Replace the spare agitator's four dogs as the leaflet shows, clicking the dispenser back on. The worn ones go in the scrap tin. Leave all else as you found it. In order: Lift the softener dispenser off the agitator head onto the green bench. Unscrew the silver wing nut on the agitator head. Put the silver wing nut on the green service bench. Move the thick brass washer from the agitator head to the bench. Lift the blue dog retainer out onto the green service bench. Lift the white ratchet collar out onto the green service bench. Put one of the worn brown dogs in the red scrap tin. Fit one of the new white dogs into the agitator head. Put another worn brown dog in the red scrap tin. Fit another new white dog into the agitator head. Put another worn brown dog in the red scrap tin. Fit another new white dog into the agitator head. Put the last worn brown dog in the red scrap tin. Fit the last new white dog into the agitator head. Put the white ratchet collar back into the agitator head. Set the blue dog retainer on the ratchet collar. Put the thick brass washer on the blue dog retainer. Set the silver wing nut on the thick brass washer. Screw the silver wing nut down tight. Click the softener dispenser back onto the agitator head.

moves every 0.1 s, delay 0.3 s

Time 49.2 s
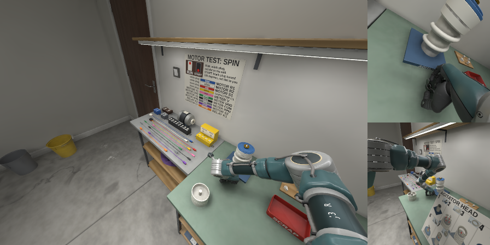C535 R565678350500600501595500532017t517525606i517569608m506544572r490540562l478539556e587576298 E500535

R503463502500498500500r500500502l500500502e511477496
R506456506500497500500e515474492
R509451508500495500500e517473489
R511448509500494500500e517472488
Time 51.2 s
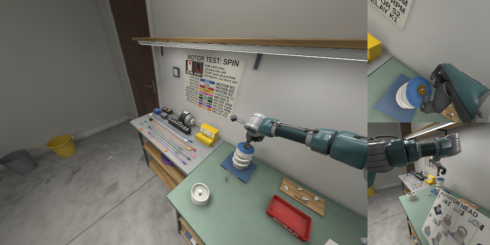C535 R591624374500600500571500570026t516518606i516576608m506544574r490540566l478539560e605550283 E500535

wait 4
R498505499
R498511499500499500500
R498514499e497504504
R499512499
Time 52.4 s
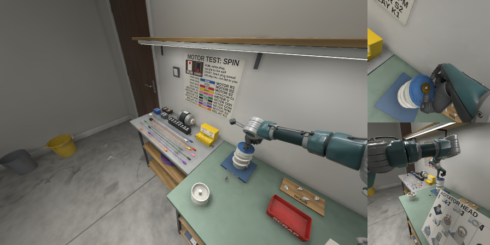C535 R591630374500600500571500571026t516518606i516576608m506544574r490540566l478539560e604552284 E500535

hold
Rt500502500i500497500
Rt500504500i500495500
hold
Rt501503500i501495500
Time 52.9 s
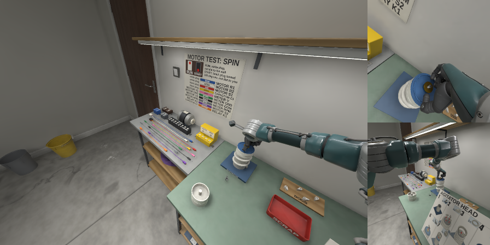C535 R591631374500600500571500571026t516519606i516575608m506544574r490540566l478539560e604553284 E500535

Ri501495500
Ri501495500
Rt500503500i500495500
Rt500504500i500495500
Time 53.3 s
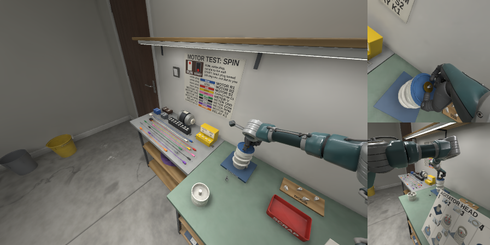C535 R591631374500600500571500571018t517523606i517568608m506544574r490540566l478539560e604553284 E500535

Rt500504500i500495500
Rt500500499i500499499
Rt500502499i500497498m500500499r500500499l501500499
Rt500505498i501495497m500500497r500500497l501500497
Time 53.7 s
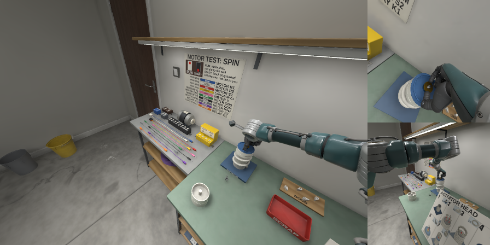C535 R591631374500600500571500571014t517525607i517564608m506544574r490540566l478539560e604553284 E500535

hold
Ri501493497m500500497r500500497l501500497
Rm500500497r500500497l501500497
Rm500500497
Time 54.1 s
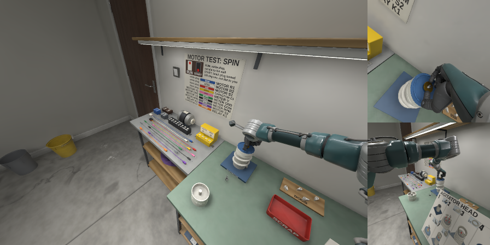C535 R591631374500600500571500571014t517526607i517565608m506544572r490540564l479539558e604553284 E500535

Rm500500497r500500497l500500498
Rm500500497r499500497l500500498
R499498499
R499496499m500500497r500501498l500501498
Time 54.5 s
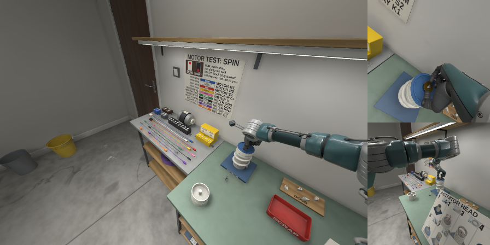C535 R591631374500600500571500571014t517526607i517565608m506544568r491540560l480539554e604553284 E500535

R499490499
R498483499
R494476498t500504497m500501498r499501499l500501499
R488474496
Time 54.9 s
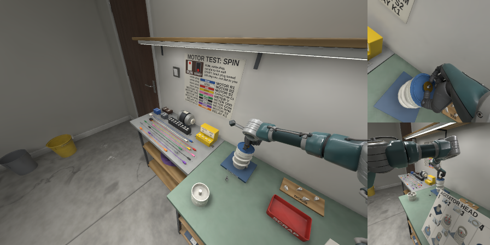C535 R591630374500600500571500571014t517526607i517565608m506544564r490541558l479540552e604552284 E500535

R472478493e495488504
R457484491i501493498r500501499l500501499e490489510
R448496489e486495515
R448508489e484500517
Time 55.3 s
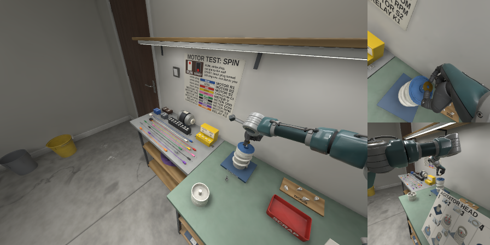C535 R585621373500600500571500571014t518526607i517565608m506545563r490542557l478541551e604548283 E500535

R456525491e483509519
R466538493e483517519
R472548493e483522518
R474549494e482523517
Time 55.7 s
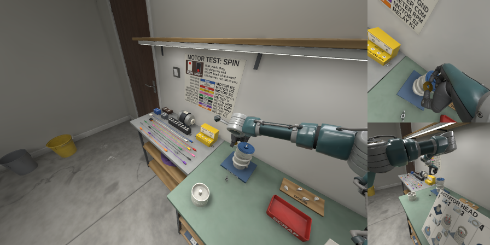C535 R566624370500600500571500571014t518527607i517566609m506545563r490542556l478542551e598548290 E500535

R475549494e480524517
R475549494
R475549494
R477548494e478530512
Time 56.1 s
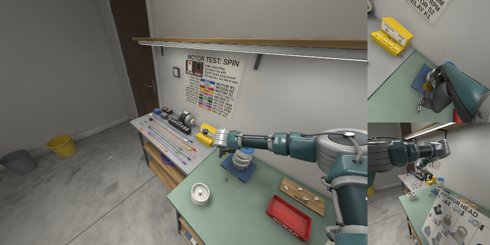C535 R555644367500600499571500571014t518527607i517566609m506545563r490542556l478542551e590557298 E500535

R483545496e478527510
R490540497e483523506
R496533498
R498526498
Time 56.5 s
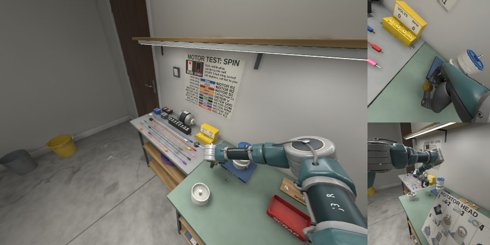C535 R546664365500600499571501571014t518527607i517566609m506545563r490542556l478542551e581569303 E500535

R499517499
R499511499
R499506500
Rt499503498i502492496r500501500
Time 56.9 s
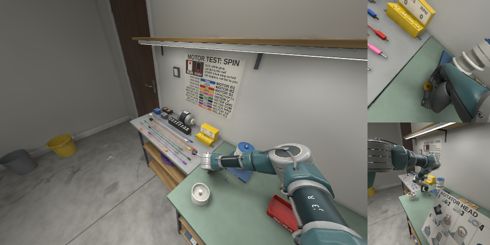C535 R545675365500600499571501571014t518527607i517566609m506545563r490542556l478542551e578575304 E500535

R499500499
hold
Rt499503498i501494497
R500499499t500501499i500498499
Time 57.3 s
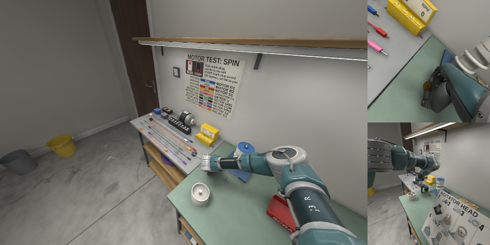C535 R545677366500600500571500571014t518527607i518565609m506545563r490543556l478542551e577578304 E500535

R500498499t500499500i500501500
Ri500502500
R499498499t500497500i500503500
Rt499494500i499507500m500499504r500499502l500499501
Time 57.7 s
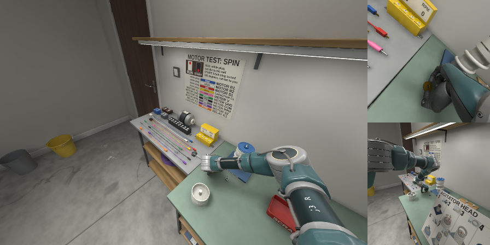C535 R545677365500600499571500571014t518526607i518565608m506545563r490543556l478542551e577578304 E500535

Rt499492500i498509499m500498507r500498506l501498505
Rt499495500m500498508r500499504l500498504
Rm500500506r500497504l500500505
Ri500501500m500501505r500499505l500499504
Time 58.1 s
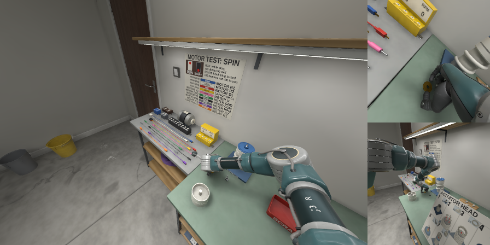C535 R545677365500600499571500571021t517522607i518571608m506544565r490542557l478541551e577577304 E500535

Rl501499504
R499498499t500501499r500501504l501499503
R499490499t500503499i500497499r500500501l501500501
R500480499t500501500i500498500r500500501l500500501
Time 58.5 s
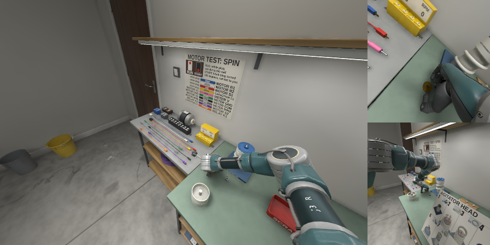C535 R545677365500600499571500571027t517518607i516576607m506543573r490540564l478539558e577577304 E500535

R502471500t500502500i500498500r500500499l500501500e509481499
R506467500t500499500i500500501r500500501l500500501e511477498
R513461502e517475494
R519456503r500500501e523474489
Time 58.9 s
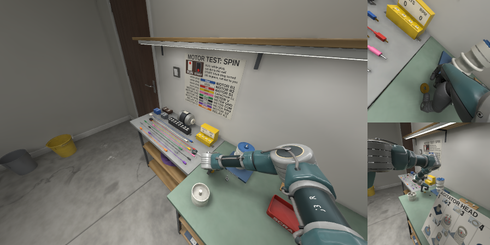C535 R545672365500600500571500571024t516520606i516574607m506544574r490540566l479539559e579575304 E500535

R522453503e522474488
R523453503l500500499e522475487
R523454504e520475485
R522455504e519477484
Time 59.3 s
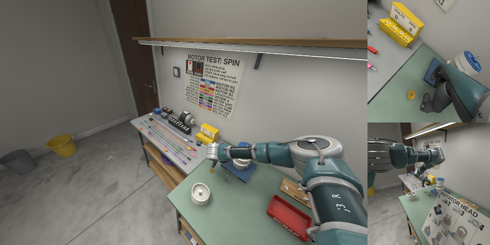C535 R552655367500600500571500571025t517519606i516574608m506544574r490540567l479539560e586565301 E500535

R523453504e517478484
R523453504
R525455504
R528458504
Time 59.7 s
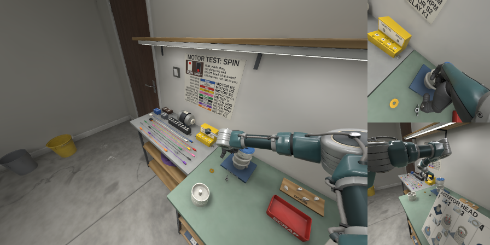C535 R561636369500600500571500571025t517519606i516574608m506544574r490540567l478539559e594554295 E500535

R536470506
R542485508e512497486
R544504508e510503489
R538515507
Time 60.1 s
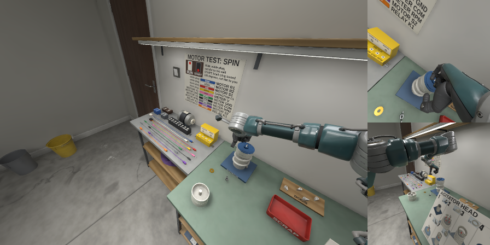C535 R573618371500600500571500571025t517519606i516574608m506544574r490540567l478539559e601547287 E500535

R523522503
R508521500
R499512499
hold
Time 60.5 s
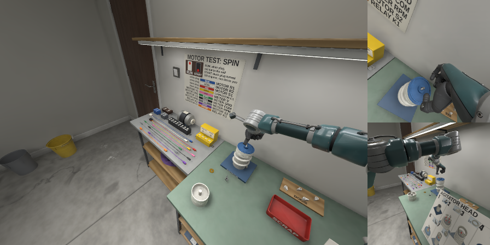C535 R590622374499600499571501571025t517519606i516574608m506544574r490540567l478539559e605549283 E500535

hold
R499499498
hold
hold
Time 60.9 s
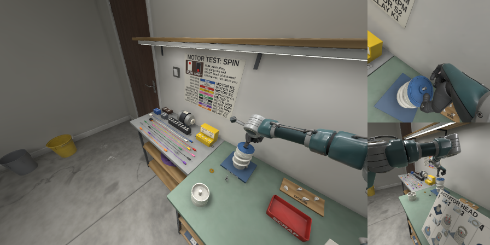C535 R591625374500600500571500571025t517519606i516574608m506544574r490540567l478539559e605551283 E500535

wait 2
R499506499500501500500
R499512499
R499514499
R499512499
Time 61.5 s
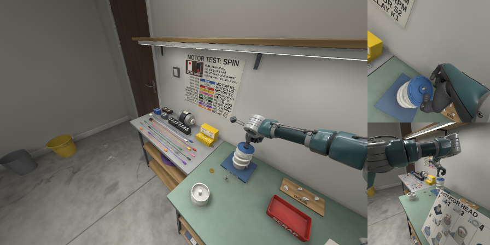C535 R591626374500600500571500570025t517519606i516574608m506544574r490540567l478539559e605551283 E500535

R499511499
R499510498
R499506499
hold
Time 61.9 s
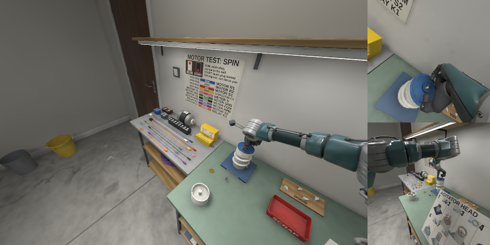C535 R591631374500600500571500570025t517519606i516574608m506544574r490540567l478539559e604553284 E500535

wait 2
Rt501505500i501494500
Rt501510500i501489500
Rt501511500i501488500
Ri500495500
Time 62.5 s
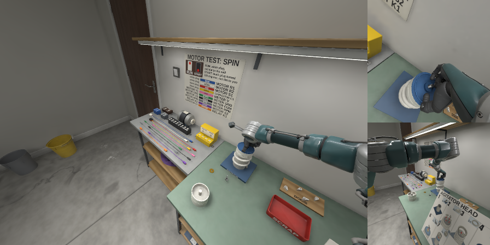C535 R591634374500600500571500570025t517519606i516574608m506544574r490540567l478539559e604554285 E500535

Rt500501500i500500499
Rt500497499i501497498m500500499r500500498
Rt500500498i501494497m500500497r500500497l501500497
Rt500503498i501492497
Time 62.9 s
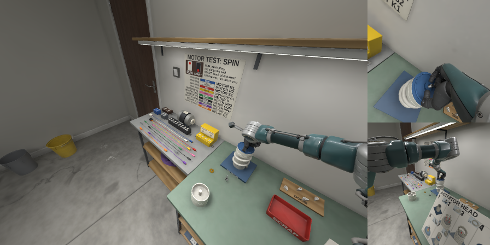C535 R591634374500600500571500570011t517528607i517565609m506544574r490540567l478539559e604554285 E500535

Ri501495498m500500497r500500497
Rt500507498i501492498m500500497r500500497l501501497
Ri501491497m500500497
Rm500500497r500500497
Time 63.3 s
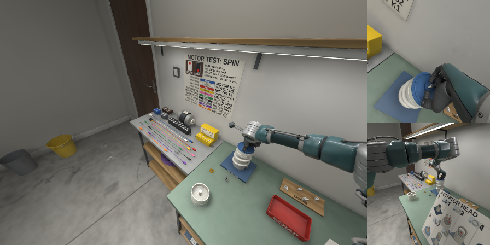C535 R591634374500600500571501570012t517527606i518563607m507544571r490540564l479539557e604554285 E500535

Rm500500497r500500497l500500498
hold
R499499498m500500497r500501497l500500498e499498501
R499494498e499495501
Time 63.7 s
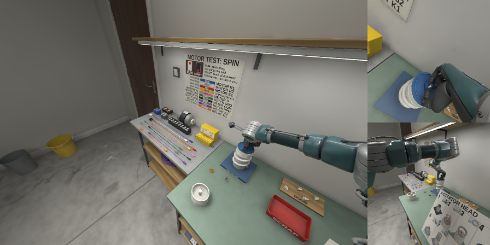C535 R591634374500600500571500570011t518528607i518563608m507544567r491540560l479540554e604554285 E500535

R498487499
R498479499m500501498r499501499l500501499
R499475498
R502471496
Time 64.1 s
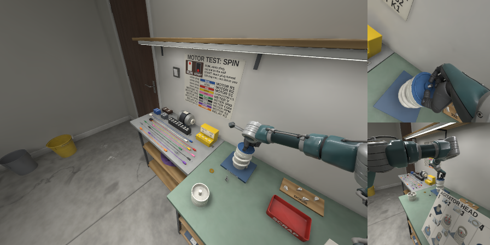C535 R591633374500600500571500570011t518528607i518563609m507544564r491541557l479540552e604553284 E500535

R507472490r500501499l500501499
R517477478
R527486466
R533496459e526502456
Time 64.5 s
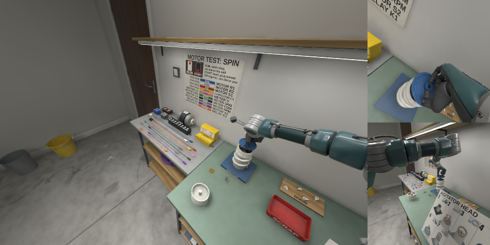C535 R591624374500600500571500570011t518528607i518563609m507545563r490541557l479541551e606550282 E500535

R533507460
R525525469
R516540478
R511549485
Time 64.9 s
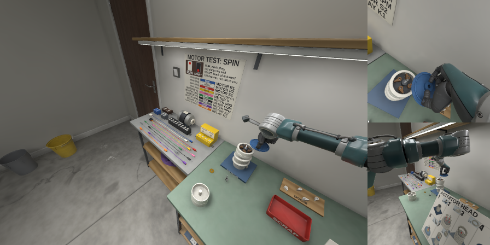C535 R603618360500600500571500570011t518528607i518563609m507545563r490542556l478542551e616550264 E500535

R509551487
R509552487
R509551487
R509550488
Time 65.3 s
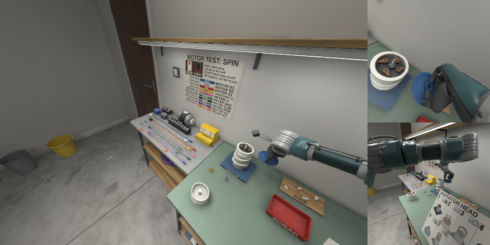C535 R610635351500600500571501570011t518528607i518563609m507545562r490542556l478542551e618556260 E500535

R508549489
R504545492500499500500e495521509
R502539495
R500531497
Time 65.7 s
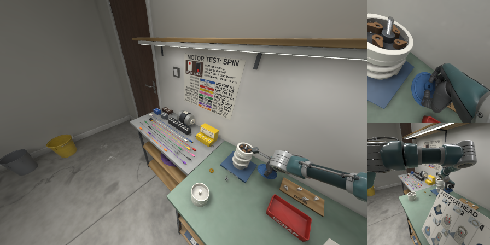C535 R614656346499600499571501570011t518528607i518563609m507545562r490542556l478542551e617563263 E500535

R499524498
R499517499
R499511499
hold
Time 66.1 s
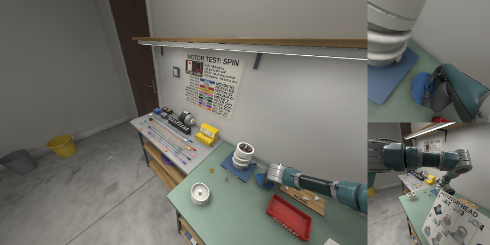C535 R615672345499600499571501571011t518528607i518563609m507545562r490542556l478542551e615570266 E500535

R499500499
hold
R499500499
Rt500504498i502493497r500501500
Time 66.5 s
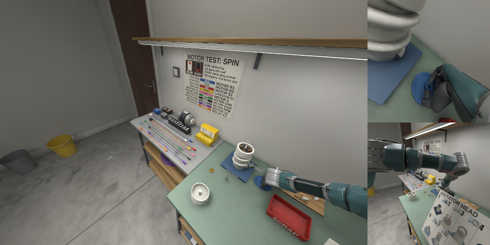C535 R615676345499600500571501571011t518528607i518563609m507545562r490542556l478542551e614571268 E500535

R499499499t500501499i501497499
R499498499t500499500i500501500r500499500
Rt500498500r500499500
Rt499498500i499502500
Rt499497500i499502500
Rt499494500i499507500m500500502r500500501l500499501
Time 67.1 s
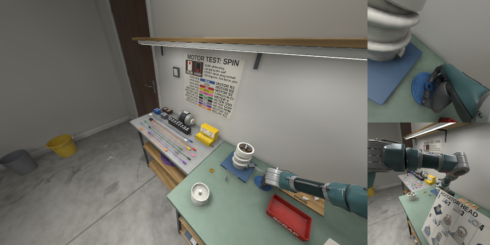C535 R615676345499600499571501571012t518527607i518564609m507545562r490542556l478542550e614571268 E500535

Rt499492500i499509499m500499506r500498503l500499503
Rt499495500m500498507r500499506l500498506
Rt500498499m500499507r500499504
Rm500500506r500500503l500499503
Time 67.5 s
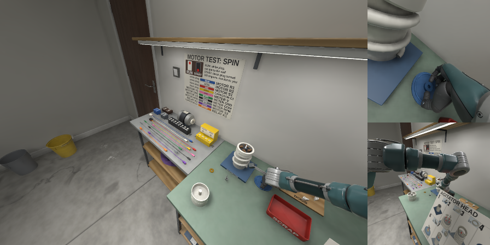C535 R615676345499600499571501571020t517522607i517569609m507545564r490542556l478541551e614571268 E500535

R499497499t500498500i500503500r500500502l501500502
R499488499t499492506i499508506
R499477499t499489513i499513514m500500501r500500502l501500502
R498467501t499486516i499516516r500500502l500500502
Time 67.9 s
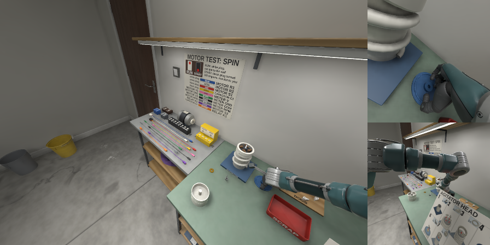C535 R615676345499600499571501571025t517519606i516575608m507543572r490540562l478539556e615571267 E500535

R495460503t502483512i500516510e506485490
R492453506t501483505i501512503r500500502e505483492
R490447508t501488501i501510500e505482491
R489445510t498492499i500506499
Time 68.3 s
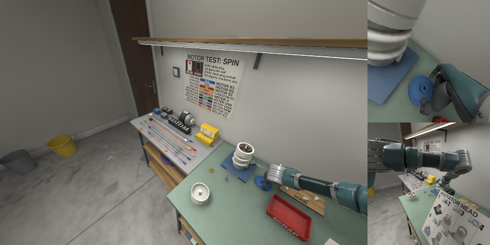C535 R615666345499600500571501571048t516505621i515592624m507543574r490540564l479539559e617566263 E500535

R489444510
R489444510
R488444511
R485447514500501500500e496484508
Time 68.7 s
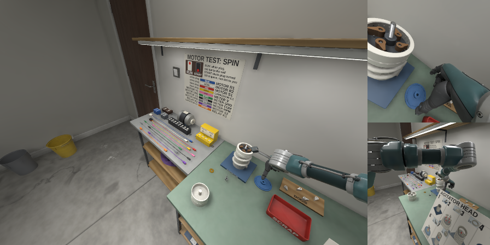C535 R612647349500600500571500571069t516490624i516604624m507543574r490540566l479539559e619561260 E500535

R481453519e493485516
R473469528e486488530
R465488536e479493541
R463506538e474497545
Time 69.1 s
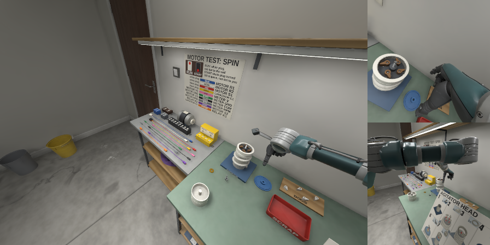C535 R606622355500600500571500570071t515488623i515605624m507543574r490540566l479539559e617554262 E500535

R467516534
R479522521
R490522508
R498514499
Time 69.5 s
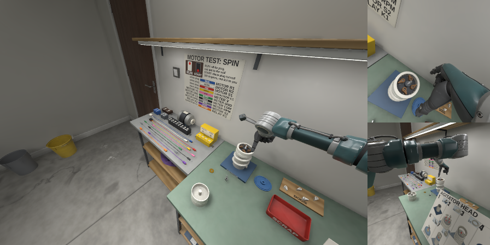C535 R595618368500600499571501570071t515488623i515605624m507543574r490540566l479539559e611552275 E500535

hold
R499499499
hold
hold
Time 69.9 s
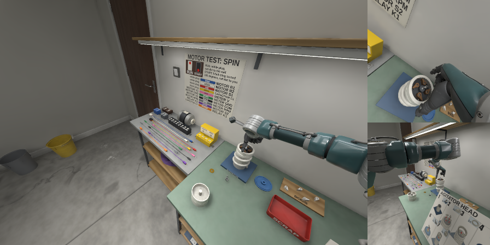C535 R590626373500600499571501570071t515488623i515605624m507543574r490540566l479539559e606555282 E500535

hold
hold
Ri501500500m499500508r500499503l500500501
Ri503501500m498509529r499498518l501497511
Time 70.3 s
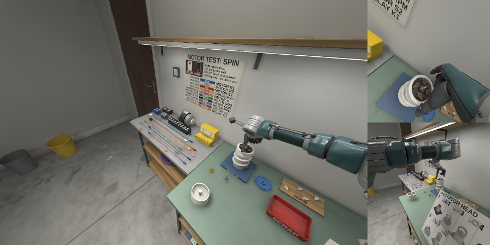C535 R590626374500600499571501570071t515488623i515605624m507543574r490540566l479539559e606555283 E500535

Ri505501500m498537547r497520547l500505533
Ri505501500m498560541r496554552l496534547
Rm499546522r498560536l491563533
Rm500528503r500544510l492556511
Rm500512499r501522499l498532495
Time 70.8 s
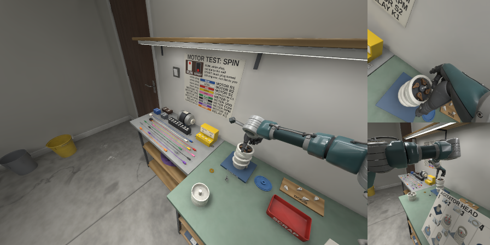C535 R590626374500600499571501570087t515488623i520605624m504575621r488557612l479544593e606555283 E500535

Rr500511498l501510496
Rl501505498
Rl500504498
Rr500501500
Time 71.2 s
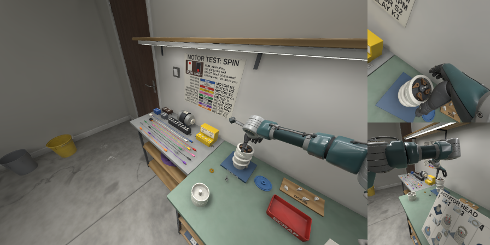C535 R590626374500600499571501570096t515488623i521606624m504605625r488604622l472601604e606555283 E500535

hold
hold
hold
hold
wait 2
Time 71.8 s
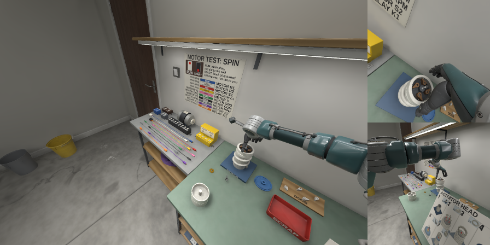C535 R590626374500600499571501570096t515488623i521606624m504606625r487607622l472605602e606555283 E500535

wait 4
R499505499501500499500
R499512499
R498515499
R498513499
R498511499
R499510498
R500506498
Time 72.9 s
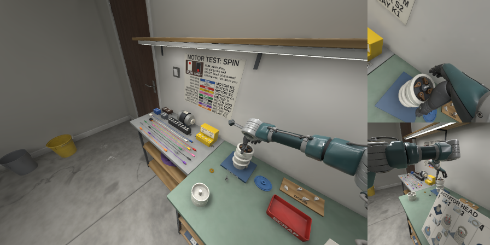C535 R590630374500600500571500570096t515488623i521606624m504606625r487607622l472605602e605557283 E500535

hold
R499499499
hold
hold
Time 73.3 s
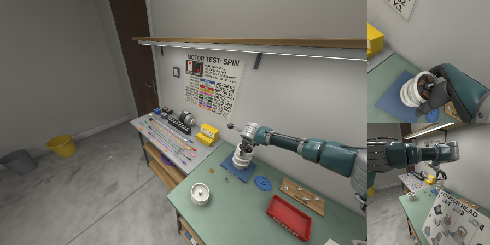C535 R590635374500600500571500570096t515488623i521606624m504606625r487607622l472605602e605559284 E500535

hold
Rt500507501i500492501m500496500r500497500l500498501
Rt500513501i500487501m500490500r500491500l500494503
Rt500515501i500485501m500487500r500488500l500492504
Rt500505500i500500501m500487500r500489500
Rt500506501i499494501m500500501r500494500l500495503
Rt500514502i499489502m501499501
